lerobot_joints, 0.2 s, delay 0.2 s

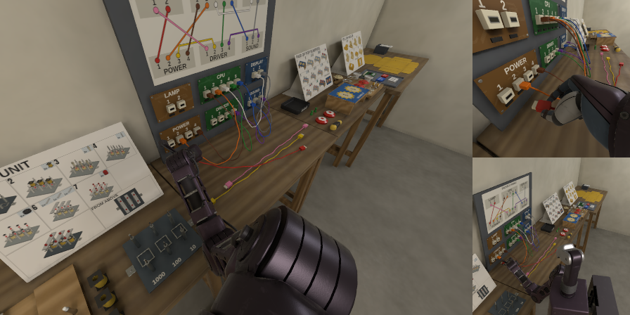R joints 21 9 28 97 -29 -70 86, 518 -475 975, 68 -17 -71, -24 -97 1, 6, tips 13 27 104, 14 54 105, 6 38 53, -9 36 47, -18 35 42. Torso joints 752. Base. Head -63 43. Camera 89 -76 1478, 34 -65 -68, -89 -46 0
{"j1.pos": 21.3, "j2.pos": 9.4, "j3.pos": 28.1, "j4.pos": 96.5, "j5.pos": -28.8, "j6.pos": -70.0, "j7.pos": 86.1, "grip.pos": 7, "thumb_x.pos": 13.3, "thumb_y.pos": 27.1, "thumb_z.pos": 104.1, "index_x.pos": 14.4, "index_y.pos": 53.5, "index_z.pos": 105.3, "middle_x.pos": 5.6, "middle_y.pos": 37.7, "middle_z.pos": 52.7, "ring_x.pos": -8.5, "ring_y.pos": 36.3, "ring_z.pos": 47.0, "little_x.pos": -18.3, "little_y.pos": 35.2, "little_z.pos": 42.5, "t1.pos": 751.5, "forward.pos": 0.0, "left.pos": 0.0, "turn_left.pos": 0.0, "pan.pos": -62.6, "tilt.pos": 43.1}

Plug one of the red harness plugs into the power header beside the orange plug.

{"j1.pos": 32.4, "j2.pos": 10.5, "j3.pos": 25.1, "j4.pos": 77.5, "j5.pos": -40.7, "j6.pos": -66.9, "j7.pos": 98.2, "grip.pos": 0, "thumb_x.pos": 17.2, "thumb_y.pos": 50.1, "thumb_z.pos": 94.1, "index_x.pos": 17.0, "index_y.pos": 29.4, "index_z.pos": 95.0, "middle_x.pos": 5.6, "middle_y.pos": 37.8, "middle_z.pos": 52.7, "ring_x.pos": -9.0, "ring_y.pos": 35.8, "ring_z.pos": 46.6, "little_x.pos": -18.0, "little_y.pos": 35.2, "little_z.pos": 42.4, "t1.pos": 751.9, "forward.pos": -0.1, "left.pos": -0.1, "turn_left.pos": 0.0, "pan.pos": -62.6, "tilt.pos": 43.1}
